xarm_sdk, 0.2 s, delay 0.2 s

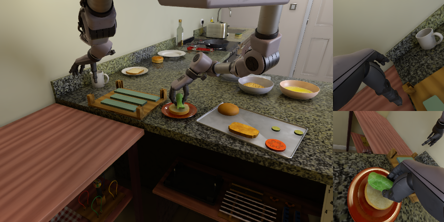R 420 -198 53, 0 1 -100, 38 92 1, 17, tips 15 31 124, 22 63 125, 5 63 126, -12 63 121, -32 65 109. L 734 152 163, 18 14 -97, -87 -45 -22, 96, tips 15 12 123, 26 -105 124, 5 -106 125, -16 -106 122, -40 -102 103. Base. Camera -383 378 530, 75 -47 -47, -53 -85 -1
right.set_servo_cartesian([420.2, -197.6, 52.7, 179.5, 0.0, 157.5])
right.set_gripper_position(152)
right.move_thumb(15.3, 30.8, 124.2)
right.move_index(21.9, 63.1, 125.3)
right.move_middle(5.0, 62.9, 125.8)
right.move_ring(-12.2, 63.1, 121.3)
right.move_little(-31.7, 64.5, 109.4)
left.set_servo_cartesian([734.1, 151.7, 163.3, -167.1, 2.4, -62.2])
left.set_gripper_position(850)
left.move_thumb(15.0, 12.0, 123.1)
left.move_index(25.9, -105.4, 124.4)
left.move_middle(5.0, -106.2, 125.3)
left.move_ring(-16.1, -106.4, 121.7)
left.move_little(-39.7, -102.0, 103.2)
base.move(0.0, 0.0, 0.0)

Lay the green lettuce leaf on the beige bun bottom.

right.set_servo_cartesian([420.3, -197.8, 49.0, 179.6, -0.1, 157.5])
right.set_gripper_position(218)
right.move_thumb(15.2, 27.5, 124.3)
right.move_index(22.0, 66.7, 125.2)
right.move_middle(5.0, 67.2, 125.2)
right.move_ring(-12.3, 66.7, 121.5)
right.move_little(-32.5, 68.5, 109.4)
